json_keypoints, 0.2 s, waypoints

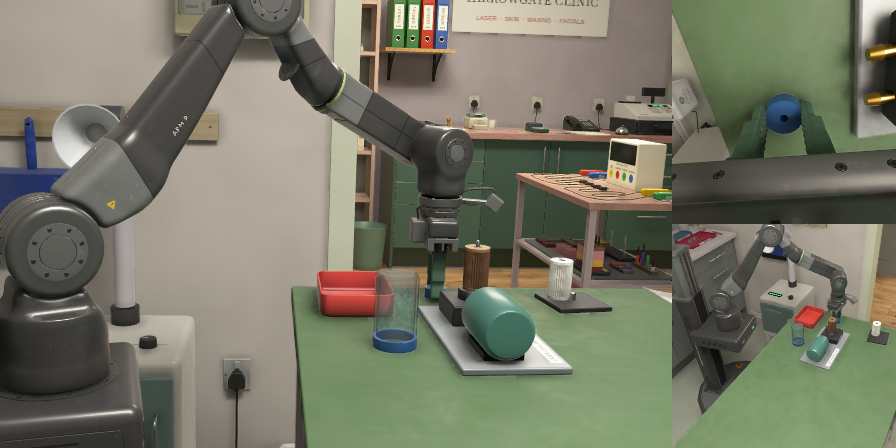R 645 85 19, 0 0 -100, -27 -96 0, 31. Camera 136 -1023 352, 29 94 -19, 96 -28 3
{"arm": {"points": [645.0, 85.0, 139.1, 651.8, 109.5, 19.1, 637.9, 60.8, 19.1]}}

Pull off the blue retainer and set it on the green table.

{"arm": {"points": [643.8, 84.9, 135.1, 653.8, 119.4, 15.1, 634.7, 50.4, 15.0]}}
